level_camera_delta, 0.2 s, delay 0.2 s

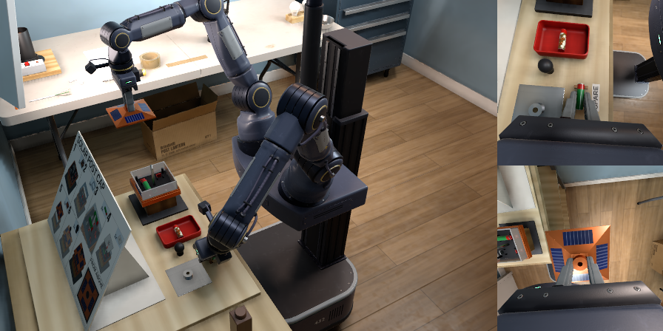R -377 756 1252, 0 100 0, -47 0 88, 26. L -106 946 817, -23 87 44, 88 0 47, 14. Base. Camera 978, -1 62 78, 100 1 0

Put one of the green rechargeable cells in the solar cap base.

R500500500500500500494 L500499500500500501495
